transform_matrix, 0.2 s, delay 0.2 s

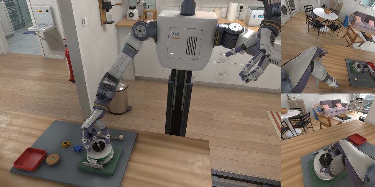R 623 -284 101, 45 42 -79, 70 -71 2, 40, tips 15 9 124, 15 85 125, 6 44 74, -10 40 66, -21 39 60. L 478 176 425, 10 -73 -67, -94 -30 18, 96, tips 15 12 123, 21 -106 124, 4 -106 125, -13 -107 122, -28 -104 102. Base. Camera 1140 15 702, -82 -20 -54, -22 97 -1
right matrix: 0.552 0.701 0.452 0.623 0.563 -0.713 0.417 -0.284 0.615 0.025 -0.788 0.101; gripper: 0.040; thumb: 0.015 0.009 0.124; index: 0.015 0.085 0.125; middle: 0.006 0.044 0.074; ring: -0.010 0.040 0.066; little: -0.021 0.039 0.060
left matrix: 0.331 -0.938 0.103 0.478 -0.613 -0.297 -0.732 0.176 0.717 0.179 -0.673 0.425; gripper: 0.096; thumb: 0.015 0.012 0.123; index: 0.021 -0.106 0.124; middle: 0.004 -0.106 0.125; ring: -0.013 -0.107 0.122; little: -0.028 -0.104 0.102
base: 0.000 0.000 0.000

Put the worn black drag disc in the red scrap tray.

right matrix: 0.551 0.701 0.453 0.623 0.564 -0.713 0.417 -0.284 0.615 0.026 -0.788 0.101; gripper: 0.015; thumb: 0.014 0.015 0.125; index: 0.015 0.075 0.126; middle: 0.006 0.044 0.075; ring: -0.010 0.040 0.067; little: -0.021 0.039 0.059
